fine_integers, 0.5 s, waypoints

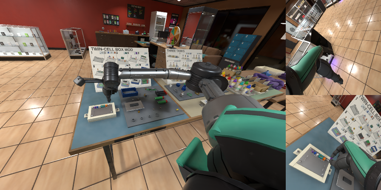R 534 -197 70, 4 0 -100, 95 -29 4, 0, tips 15 37 123, 16 57 125, 7 44 68, -10 41 61, -22 40 55. L 478 360 297, 0 0 -100, -85 -53 0, 96, tips 15 12 123, 21 -106 124, 4 -106 125, -13 -107 122, -28 -104 102. Base. Head -40 30. Camera 130 -58 401, 59 -56 -58, -64 -76 9
53383,-19727,7021,25050,18502,507,0,1497,3696,12344,1604,5677,12467,666,4378,6801,-988,4107,6065,-2171,3964,5501,47755,36002,29720,-27479,15214,-20,9600,1509,1198,12309,2108,-10566,12423,400,-10620,12530,-1252,-10689,12155,-2812,-10440,10220,0,0,0,-7039,5224

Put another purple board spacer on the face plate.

53277,-19098,6583,25554,17771,360,0,1512,3910,12281,1597,5422,12382,656,4380,6856,-993,4094,6129,-2145,3996,5543,47702,35935,29724,-27367,15352,-24,9600,1509,1198,12309,2108,-10566,12423,399,-10620,12530,-1252,-10689,12155,-2812,-10440,10220,2,-2,1,-7033,5225
